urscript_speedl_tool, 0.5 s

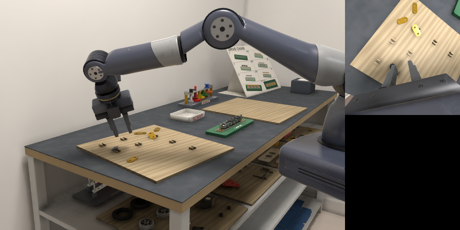R -150 310 1006, 21 91 36, 96 -26 10, 32. Base. Camera 381, 0 25 97, 100 -1 0

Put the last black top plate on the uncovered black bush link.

speedl(in_tool([-0.037, -0.066, 0.006, 0.00, 0.04, -0.04]), a=5)
rq_move(180)
set_base([0.000, 0.000, 0.000])
